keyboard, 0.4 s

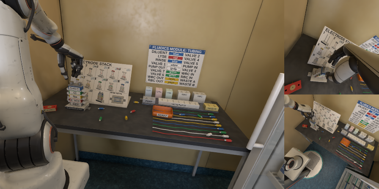R -402 286 877, 1 100 -1, 40 1 92, 38, tips 21 37 177, 34 96 178, 9 96 178, -14 58 92, -30 56 82. Base. Camera 500, 3 39 92, 100 -9 0

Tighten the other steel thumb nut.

> f7 q16 little 0 0 2
